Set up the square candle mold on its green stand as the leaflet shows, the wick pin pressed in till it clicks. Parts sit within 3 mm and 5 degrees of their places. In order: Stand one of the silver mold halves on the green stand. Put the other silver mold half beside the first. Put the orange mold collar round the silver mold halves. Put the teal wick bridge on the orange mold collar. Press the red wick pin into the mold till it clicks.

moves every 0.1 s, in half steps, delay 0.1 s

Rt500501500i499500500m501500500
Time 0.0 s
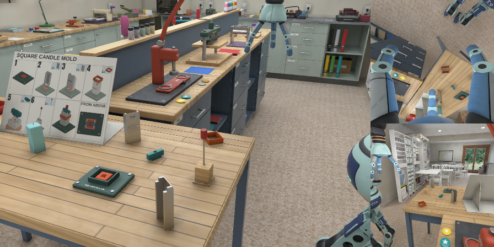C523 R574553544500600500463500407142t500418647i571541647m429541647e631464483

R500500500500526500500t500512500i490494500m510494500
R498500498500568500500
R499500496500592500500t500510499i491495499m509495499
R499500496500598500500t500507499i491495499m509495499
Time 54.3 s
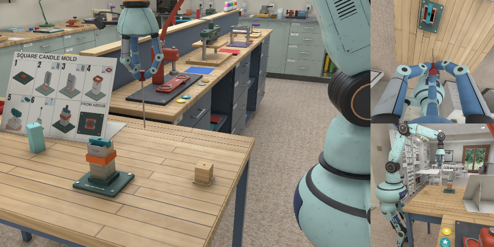C523 R466550444501600500561500580011t500489645i512507645m487508645e551473433

R388508492
R412518493
R442526496
R472520498
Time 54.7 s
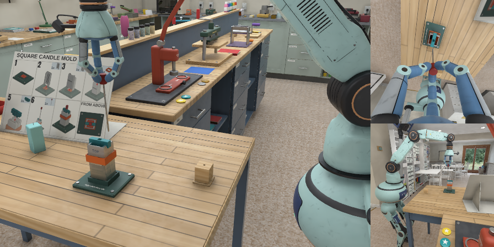C523 R447553443501600500561500580011t500489645i512507645m487508645e533486433

hold
hold
R500500500500500502500
R500500500
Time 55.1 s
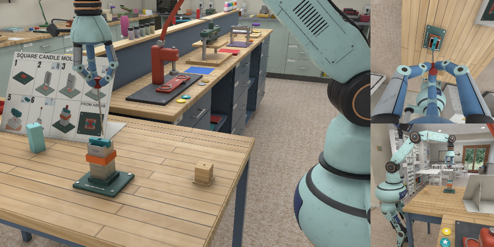C523 R446554443500600500561500580011t500489645i512507645m487508645e533486433

hold
hold
R489508506
R478516511
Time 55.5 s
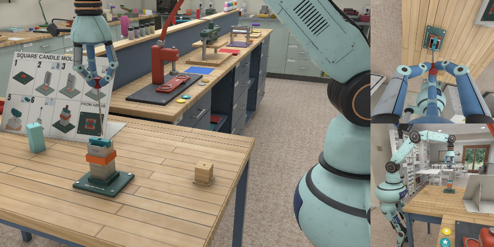C523 R445554443499600500561501580011t500489645i512507645m487508645e532487433

R483518508
R493514503502500502500
R500510500
R502512498
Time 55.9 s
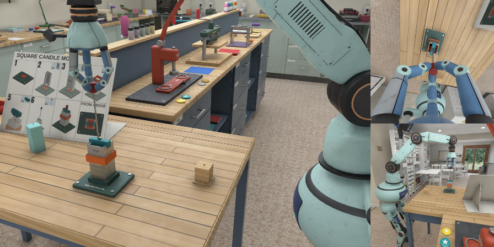C523 R443558444499600500561501580011t500489645i512507645m487508645e530489434

R500516500i467486475m532482474
R500520500
R500534500
R500546500
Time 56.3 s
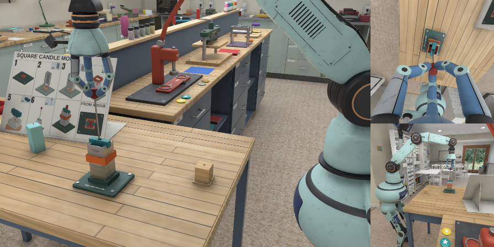C523 R443563444499600500561501580011t500489645i512507645m487508645e530489434

R500558502
R500566502
R500568500
R500560500
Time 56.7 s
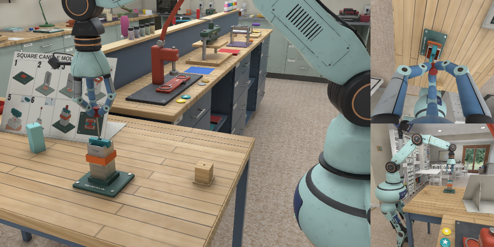C523 R443577445499600500561500580011t500489645i512507645m487508645e528492434

R500548500
R498536500
R500524500
R500518500
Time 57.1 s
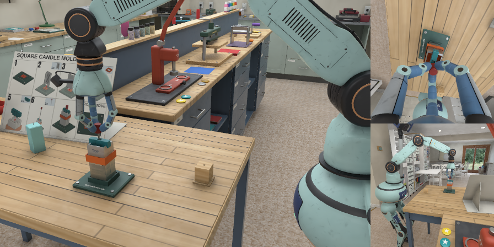C523 R443585444499600500561501580011t500489645i512507645m487508645e526494435

R500516500
R500514502
R500514502
R500516500t500522486i467486474
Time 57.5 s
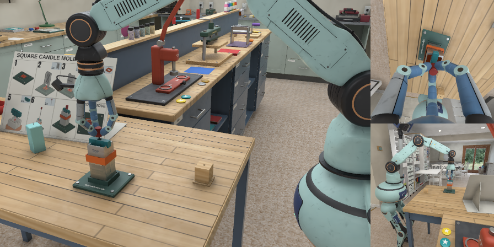C523 R443587445499600500561501580011t500489645i512507645m487508645e525494435

R498514500
R500514500
R500514500
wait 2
R502506500
R502500500
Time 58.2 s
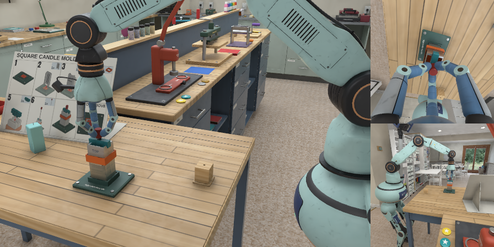C523 R443588445498600500561501580010t500489645i512507645m487508645e525494435

R502498500
hold
hold
hold
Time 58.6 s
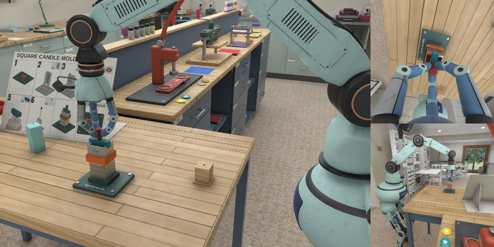C523 R444587445499600500561501580011t500489645i512508645m486508645e526494435

Rt500512494i482492489m518491489
Rt500499500i499500500m501500500
Rt500498500i502501500m499501500
Rt500496500i503502500m497502500
Rt500492500i505503500m495503500
Rt500492500i506504500m494503500
Rt500494501i504502501m497502501
